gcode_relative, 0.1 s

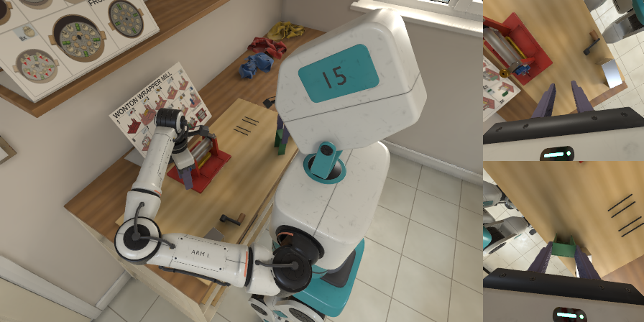R 303 -333 966, 0 -1 -100, 71 -71 0, 53. L 459 98 1049, 1 0 -100, -88 48 -1, 41. Base. Camera 33 453 1773, 33 -55 -77, -86 -51 0

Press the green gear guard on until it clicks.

T1 G91 G1 X-0.1 Y-0.1 Z2.8 A0.2 B0.1 C0.3 S44.6
